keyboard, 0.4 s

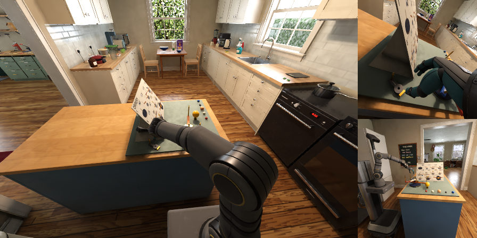R -122 487 449, -29 95 7, 21 -1 98, 44, tips 12 12 104, 20 68 105, 5 68 106. Base. Head -5 39. Camera 1478, 0 63 77, 100 0 0

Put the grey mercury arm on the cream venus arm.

> a1 f35 s6 e9 j1
